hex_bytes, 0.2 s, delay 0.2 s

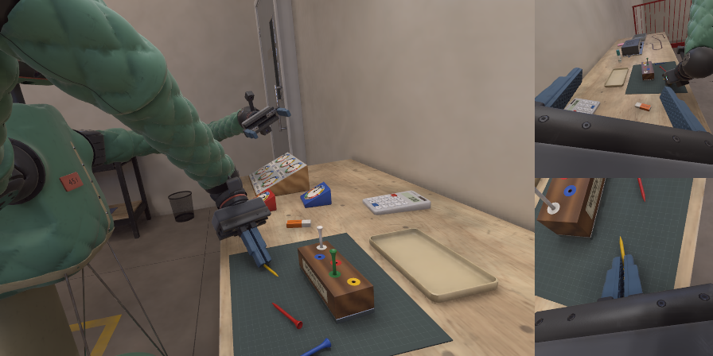R -47 294 510, 39 70 -60, -84 -1 -55, 4. L 2 66 882, 35 7 -93, -87 40 -29, 110. Camera 1163, -3 25 97, 99 13 0

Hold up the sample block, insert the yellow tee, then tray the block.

8E17F47738127D3814FFF7E08388E27D77B57C2000
